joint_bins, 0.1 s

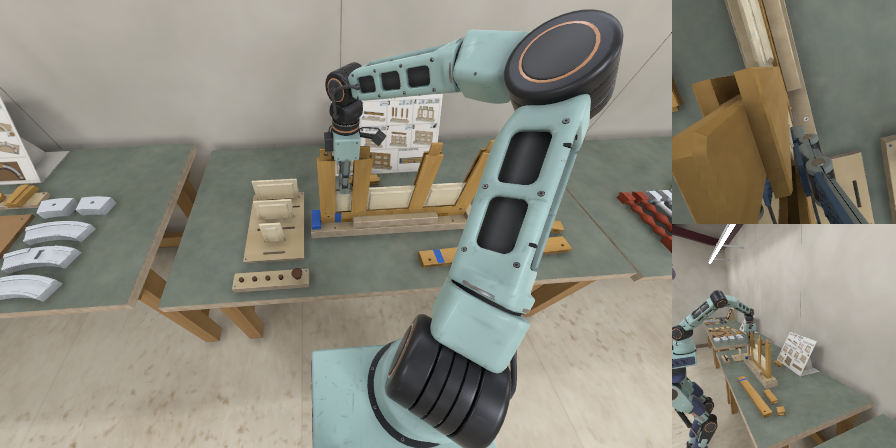R joints 36 49 65 97 131 -67 133, 540 65 200, 1 0 -100, -100 0 -1, 19. Torso joints 358. Base. Camera -6 129 727, 61 -5 -79, -8 -100 0

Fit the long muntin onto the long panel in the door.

128 127 128 128 129 127 128 35 128 128 128 128
